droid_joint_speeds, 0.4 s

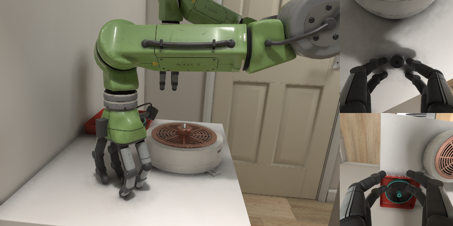R joints 5 -6 41 78 119 150 23, 485 -233 143, 0 0 -100, 0 100 0, 44, tips 19 -30 147, 18 30 147, -18 30 147, -18 -30 146. L joints -9 32 -2 58 146 106 110, 581 121 15, 0 0 -100, -71 71 0, 40, tips 18 28 147, 18 -28 146, -18 -28 146, -18 29 147. Torso joints 804. Base. Camera 515 586 298, -5 -96 -29, -100 3 5

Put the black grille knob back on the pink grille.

[0.00, 0.00, 0.00, 0.00, 0.00, 0.00, 0.00, 0.65, 0.000, 0.000, 0.000, 0.000, 0.000, 0.000, 0.000, 0.000, 0.000, 0.000, 0.000, 0.000, 0.00, 0.00, 0.00, 0.00, 0.00, 0.00, 0.00, 0.92, 0.000, -0.030, -0.002, 0.000, 0.027, -0.001, 0.000, 0.027, -0.001, 0.000, -0.030, -0.004, 0.000, 0.000, 0.000, 0.000]
